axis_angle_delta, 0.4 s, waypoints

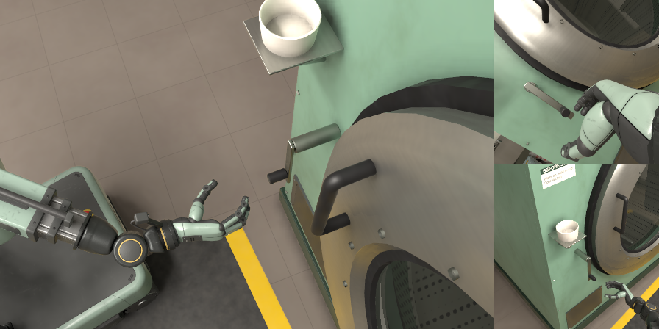R 543 -311 740, 88 46 -9, 46 -89 -3, 63, tips 15 8 125, 21 86 125, 4 85 125, -12 86 122. Camera 385 -681 1733, 21 37 -90, 84 -54 -3

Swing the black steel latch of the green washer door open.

done
